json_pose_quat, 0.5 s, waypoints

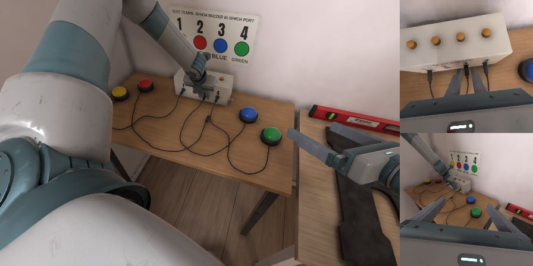R 537 26 281, 49 78 -39, 81 -57 -12, 128. L 688 499 57, 44 17 -88, 35 -94 0, 28. Base. Camera 115 51 641, 49 41 -77, 64 -77 0
{"right": {"position": [0.537, 0.026, 0.281], "rotation": [0.300, -0.755, -0.355, -0.463], "gripper": 0.128}, "left": {"position": [0.688, 0.499, 0.057], "rotation": [0.044, -0.954, -0.174, -0.239], "gripper": 0.028}, "base": [0.000, 0.000, 0.000]}

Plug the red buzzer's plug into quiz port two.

{"right": {"rotation": [0.299, -0.755, -0.355, -0.462]}, "left": {"position": [0.650, 0.473, 0.086]}}
